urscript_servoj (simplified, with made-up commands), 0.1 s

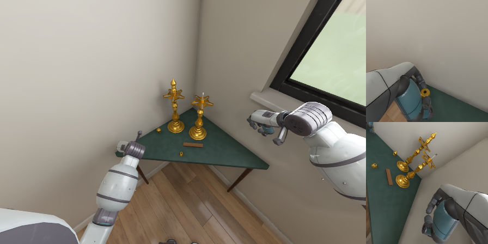R joints 23 55 -13 129 42 -75 -2, 574 -325 298, 20 -28 -94, 82 58 0, 0, tips 24 45 133, 27 71 136, 9 55 93. L joints 5 15 -3 108 -27 -80 108, 565 404 33, 48 0 -87, 1 -100 0, 11, tips 24 -36 133, 26 -79 135, 9 -55 79. Torso joints 547. Base. Head 6 48. Camera 135 8 804, 67 7 -74, 10 -100 0
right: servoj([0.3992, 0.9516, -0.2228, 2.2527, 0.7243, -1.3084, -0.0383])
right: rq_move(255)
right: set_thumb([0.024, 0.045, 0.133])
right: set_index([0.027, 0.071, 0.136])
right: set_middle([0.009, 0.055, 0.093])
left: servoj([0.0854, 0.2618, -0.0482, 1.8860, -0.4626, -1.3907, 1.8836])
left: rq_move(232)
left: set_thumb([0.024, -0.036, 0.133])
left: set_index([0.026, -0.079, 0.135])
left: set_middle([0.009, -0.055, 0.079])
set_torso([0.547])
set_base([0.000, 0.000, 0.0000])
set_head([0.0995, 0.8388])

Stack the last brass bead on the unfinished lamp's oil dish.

right: servoj([0.3984, 0.9511, -0.2235, 2.2518, 0.7240, -1.3078, -0.0387])
right: set_index([0.026, 0.071, 0.136])
right: set_middle([0.008, 0.055, 0.092])
left: servoj([0.0853, 0.2914, -0.0698, 1.9572, -0.3992, -1.3893, 1.7878])
left: rq_move(255)
left: set_thumb([0.025, -0.042, 0.131])
left: set_index([0.027, -0.071, 0.132])
left: set_middle([0.009, -0.056, 0.078])
set_base([0.000, 0.000, -0.0002])
set_head([0.0984, 0.8388])
